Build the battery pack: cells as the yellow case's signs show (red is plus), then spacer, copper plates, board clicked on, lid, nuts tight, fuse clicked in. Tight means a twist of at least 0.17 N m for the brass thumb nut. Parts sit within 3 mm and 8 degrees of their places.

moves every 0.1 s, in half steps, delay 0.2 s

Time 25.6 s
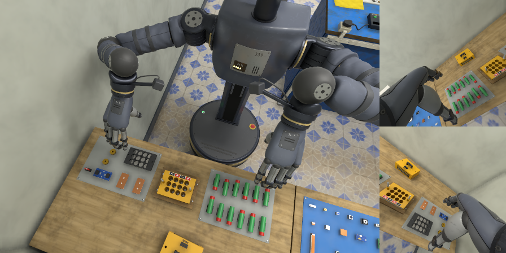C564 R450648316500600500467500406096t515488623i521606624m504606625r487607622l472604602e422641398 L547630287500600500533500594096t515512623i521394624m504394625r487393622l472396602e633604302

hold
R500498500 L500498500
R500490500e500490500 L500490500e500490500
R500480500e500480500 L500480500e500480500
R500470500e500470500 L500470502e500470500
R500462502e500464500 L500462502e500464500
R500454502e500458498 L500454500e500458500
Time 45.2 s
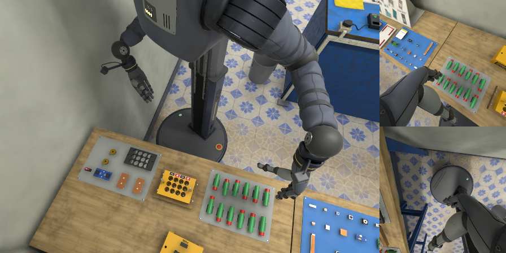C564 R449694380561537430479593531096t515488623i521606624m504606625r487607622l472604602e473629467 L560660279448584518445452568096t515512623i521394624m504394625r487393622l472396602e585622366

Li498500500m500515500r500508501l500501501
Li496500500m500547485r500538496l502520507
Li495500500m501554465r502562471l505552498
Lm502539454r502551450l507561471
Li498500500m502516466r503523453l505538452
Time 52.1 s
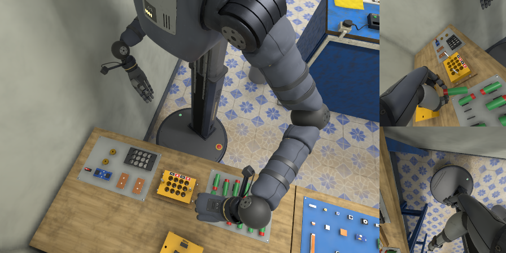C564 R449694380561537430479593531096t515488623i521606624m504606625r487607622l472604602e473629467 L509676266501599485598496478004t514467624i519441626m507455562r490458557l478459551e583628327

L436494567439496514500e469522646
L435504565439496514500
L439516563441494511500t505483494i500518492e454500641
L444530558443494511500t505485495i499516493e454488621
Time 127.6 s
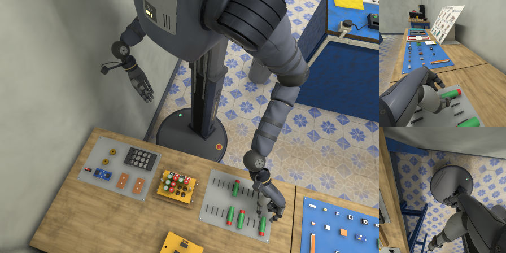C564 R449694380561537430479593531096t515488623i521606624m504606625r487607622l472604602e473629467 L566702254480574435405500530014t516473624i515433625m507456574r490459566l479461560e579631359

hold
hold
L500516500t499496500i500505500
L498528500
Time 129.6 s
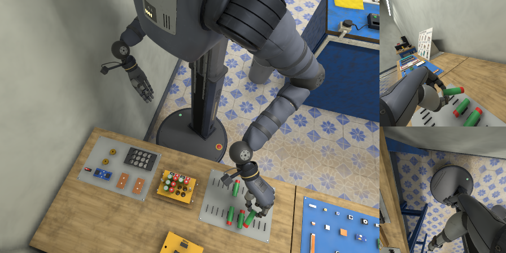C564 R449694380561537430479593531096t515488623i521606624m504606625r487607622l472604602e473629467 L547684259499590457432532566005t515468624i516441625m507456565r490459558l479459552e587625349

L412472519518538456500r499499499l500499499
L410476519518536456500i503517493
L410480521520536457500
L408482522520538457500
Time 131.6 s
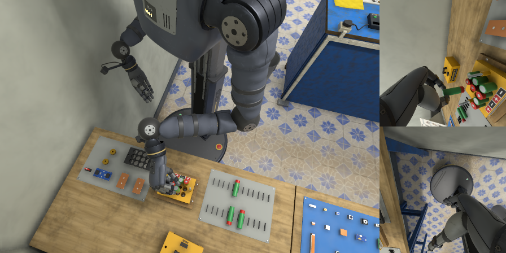C564 R449694380561537430479593531096t515488623i521606624m504606625r487607622l472604602e473629467 L484677276565568467545499589006t515469624i516440625m507455563r490457556l478458551e543648328

L500510500500500512500
L500526500502500510500
L500538500
L500540500
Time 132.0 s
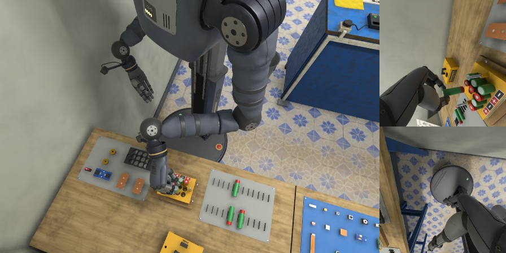C564 R449694380561537430479593531096t515488623i521606624m504606625r487607622l472604602e473629467 L484681276561572468545501589006t515469624i516440625m507455563r490457556l478458551e545647329

L500534500
L500528500
L500520502
L500510500
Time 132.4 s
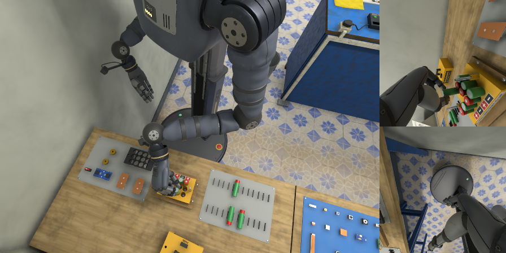C564 R449694380561537430479593531096t515488623i521606624m504606625r487607622l472604602e473629467 L484688276561572468545501589006t515469624i516440625m507455563r490457556l478458551e545648330

hold
L500500500
hold
L500502500
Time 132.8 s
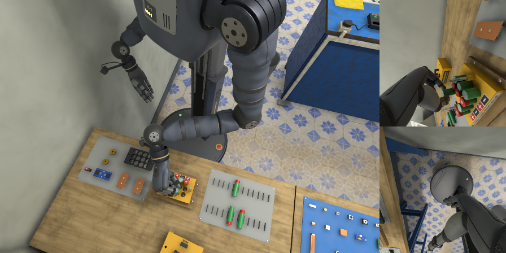C564 R449694380561537430479593531096t515488623i521606624m504606625r487607622l472604602e473629467 L484688276561572468545502589006t515469624i516440625m507455563r490457556l478458551e545648330

L500510500
L500520500
L500522500
L500518500
L500510502
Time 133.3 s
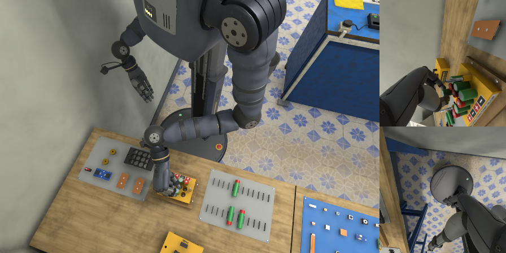C564 R449694380561537430479593531096t515488623i521606624m504606625r487607622l472604602e473629467 L484692276561572468545501589006t515469624i516440625m507455563r490457556l478458551e544648331

hold
L500500500
hold
hold
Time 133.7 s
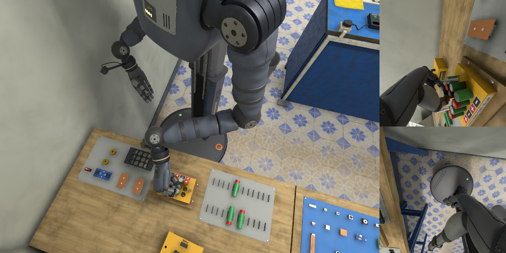C564 R449694380561537430479593531096t515488623i521606624m504606625r487607622l472604602e473629467 L484693276561572468545502589006t515469624i516440625m507455563r490457556l478458551e544648331

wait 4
Lt500496499i501504499
Lt501500500i500501500
Lt500502500i500499500
Lt500503500i500497500
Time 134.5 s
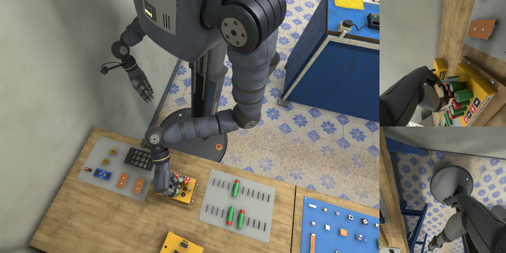C564 R449694380561537430479593531096t515488623i521606624m504606625r487607622l472604602e473629467 L484693276561572468545502589007t515469624i516439626m507455563r490457556l478458551e544648331

Lt500503500i500496500
hold
Lt500501500i500496500m500502503r500502504l501502503
Lm500503505r500501504l500501503
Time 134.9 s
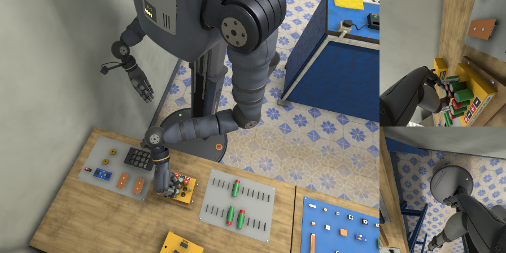C564 R449694380561537430479593531096t515488623i521606624m504606625r487607622l472604602e473629467 L484693276561572468545502589013t515473624i516435626m507455563r490457556l478458551e544648331

Lt500501501m499500506r500502507l500502505
Li499499500m499500506
L500488498m500500503r500500503
L500464498m500500502r500500502l501500502
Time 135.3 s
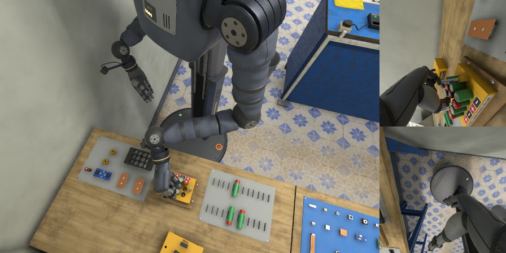C564 R449694380561537430479593531096t515488623i521606624m504606625r487607622l472604602e473629467 L484693276561572468545501589014t515474625i515432626m506457570r490460563l478461556e544648331

L509448496m500500502r500500502
L528448495r500500502l501500502
L547460489496492509500m500500502
L560476484489478527500m500499502r500500501l500500501
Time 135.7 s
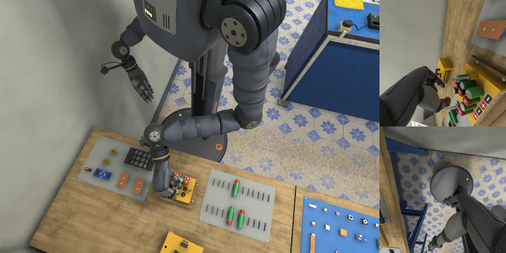C564 R448694380562537430479593531096t515488623i521606624m504606625r487607622l472604602e473629467 L487684275561572468545501589014t515474625i515432626m506457572r490460565l479461558e547647330

L568488483483466538500
L568494483482462542500
L566498483482462542500
L566500483482462542500e549480533
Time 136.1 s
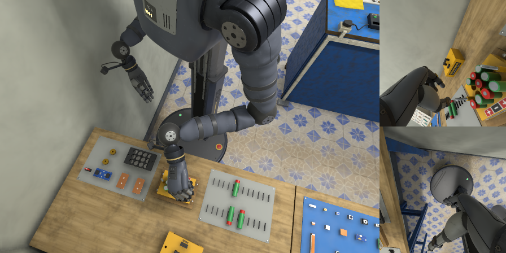C564 R449694380561537430479593531096t515488623i521606624m504606625r487607622l472604602e473629467 L500681272548583472523519595014t515474625i515432626m506457574r490460566l478461559e559644335

L568500485482462542500
L568502485482462542500
L568506485482462542500
L567510487482460542500
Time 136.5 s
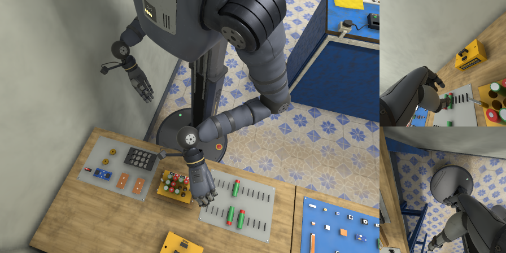C564 R449694380561537430479593531096t515488623i521606624m504606625r487607622l472604602e473629467 L515682268526592470483534592014t515474625i515432626m506457574r490460566l478461559e569639343

L567512487482460542500
L565514488480462543500
L565516488480462545500
L565520488482462544500
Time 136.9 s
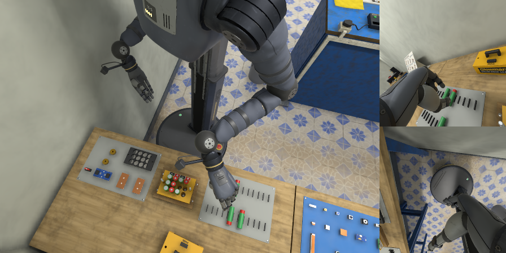C564 R449694380561537430479593531096t515488623i521606624m504606625r487607622l472604602e473629467 L527684265508593464451536580014t515474625i515432626m506457574r490460566l478461559e574636353

L563526488482462542500
L559532489482460542500
L553538490482460542500e493500518
L548546493482462542500e497500505
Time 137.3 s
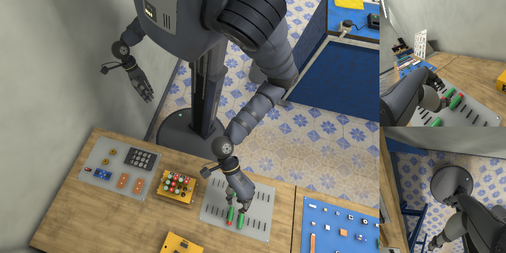C564 R449694380561537430479593531096t515488623i521606624m504606625r487607622l472604602e473629467 L541690262489586449419522554014t515474625i515432626m506457574r490460566l478461559e573634361

L536552495483464540500e494504499
L522556498484468536500e488510492
L510546498488478525500e486510492
L502526500
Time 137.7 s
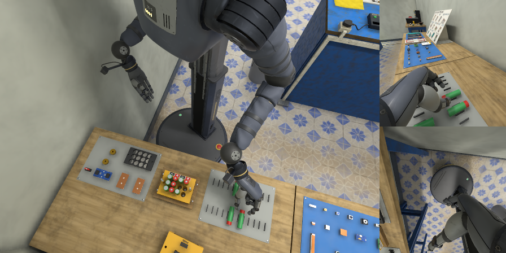C564 R449694380561537430479593531096t515488623i521606624m504606625r487607622l472604602e473629467 L547700260481576437406504533014t515474625i515432626m506457574r490460566l478461559e572635361

hold
L500500500500500500500
L500500500
hold
hold
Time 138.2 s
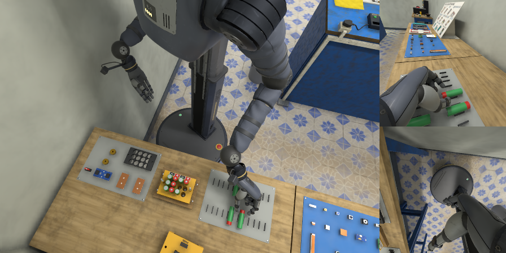C564 R449694380561537430479593531096t515488623i521606624m504606625r487607622l472604602e473629467 L547703260480573435404500529014t515474625i515432626m506457574r490460566l478461559e570636361

L500514500t500494500i501506500
L500526500
L500524500t500494500i501506500
L500514500t500494500i500506500
Lt500498499i500503499
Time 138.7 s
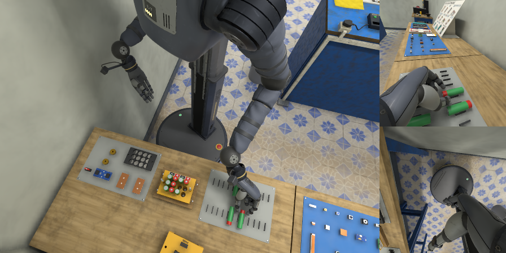C564 R449694380561537430479593531096t515488623i521606624m504606625r487607622l472604602e473629467 L547706260480573435404500529007t515469625i516437626m506456574r490460566l478461559e569637360

Lt500491497i501509497m500500499r500500499l501500499
Lt500484494i502516494m500500497r500500497l501500497
L500498498502500500500t500485495i502514495
L500480498505504493500t500484494i503516494m500500497r500500497l501500497
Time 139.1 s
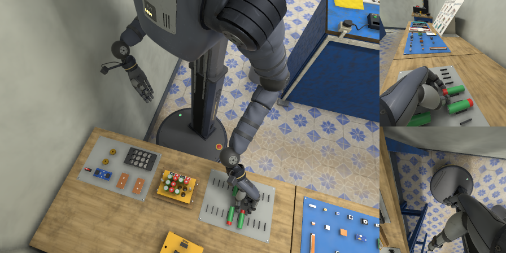C564 R449694380561537430479593531096t515488623i521606624m504606625r487607622l472604602e473629467 L547707260480573435404500529005t516467625i516439626m506456573r490460565l479461559e569637360

L498456498507512484500t500487496i502514495m500500497r500500497
L488436500513524473500t500492497i501509497m500500497l500500498
L476428503519532462500t501492498m500500497r500500497l500500498
L462432505522538455500t501489497i502511497m500500497l500500498
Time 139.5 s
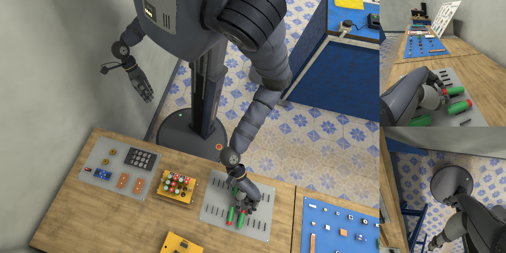C564 R449694380561537430479593531096t515488623i521606624m504606625r487607622l472604602e473629467 L547701260482577439406506535004t515467624i515439625m507456569r490460561l479461555e574634359

L452440507522538453500t502486496i502512496m500500497r500499497l500499498
L445446509522538453500t502484495i503514495m500500497
L439452510522538455500t502483495i503516494m500500497r500499498l500499499
L433458511522538455500t502481494i503518493m500499498r500499498l500499499
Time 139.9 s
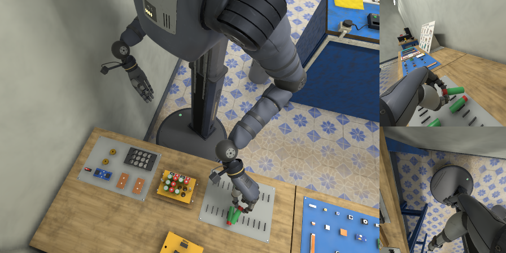C564 R449694380561537430479593531096t515488623i521606624m504606625r487607622l472604602e473629467 L537687263498590457428529564004t515467624i516439625m507456565r490459558l479460552e579632351

L431464511522538455500t502480493i502519492m500499498
L427470514524538453500r499499499l500499499
L425474514524538453500t502483494i502516494r499498499
L425478514522538455500t502490497i502510497e453528454
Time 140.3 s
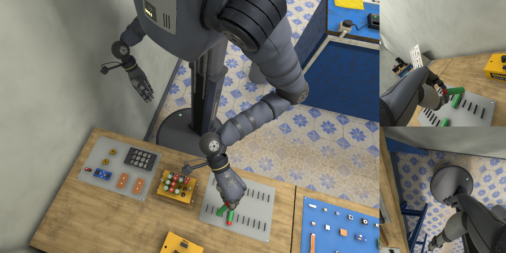C564 R449694380561537430479593531096t515488623i521606624m504606625r487607622l472604602e473629467 L526680265516594469456535582004t515467624i516440625m507455563r490458556l478459551e576635340

L426482516522538455500t502492498i501508498e436538486
L424486519524538455500e419544513
L422490519524538455500t501490497i501510497e416538510
L422494519524540455500t501491497i501509497e426526486
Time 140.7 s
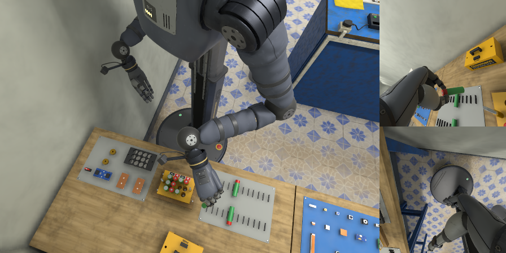C564 R449694380561537430479593531096t515488623i521606624m504606625r487607622l472604602e473629467 L511675269540588476492530595005t515467624i515439626m507455562r490457556l478458551e562643335

L424500519522540455500
L434510515520536457500t501490497i502510497
L445518512518530464500t501491498i502509498
L467516508510518478500t501489497i502511497
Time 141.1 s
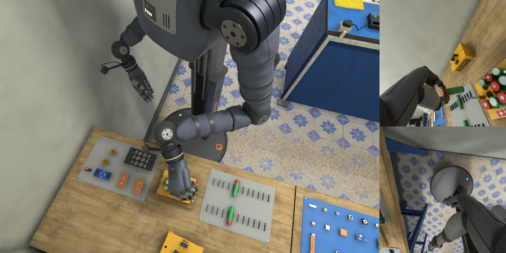C564 R449694380561537430479593531096t515488623i521606624m504606625r487607622l472604602e473629467 L494674273563573474530508595005t515467624i516439625m507455562r490457556l478458551e548647331

L489510506505506493500t501491498i501509497
L500506502
hold
hold
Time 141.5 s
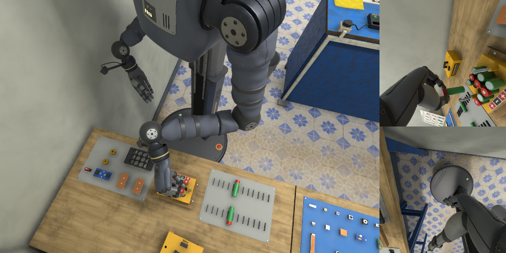C564 R448694380561537430479593531096t515488623i521606624m504606625r487607622l472604602e473629467 L489676275568568473537500593005t515468624i516439626m507455562r490457556l478458551e544648329

hold
L500504500499500504500
L500512502497500507500
L500526502
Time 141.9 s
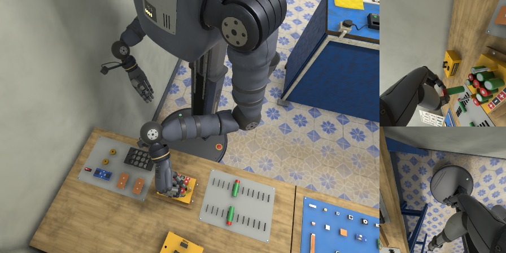C564 R449694380561537430479593531096t515488623i521606624m504606625r487607622l472604602e473629467 L490677274568569473537500593005t515468625i516439625m507455562r490457556l478458551e544648329

L500538500498500502500
L500540500
L500534500
L500526500
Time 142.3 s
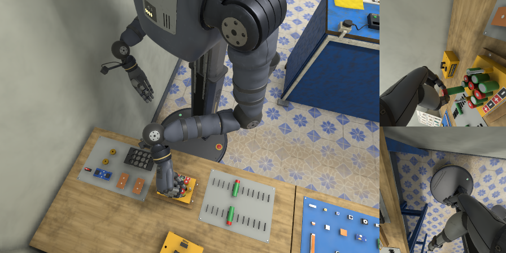C564 R449694380561537430479593531096t515488623i521606624m504606625r487607622l472604602e473629467 L490683274566570472537502593005t515468625i516439625m507455562r490457556l478458551e545648331

L500520500
hold
L500504500
hold
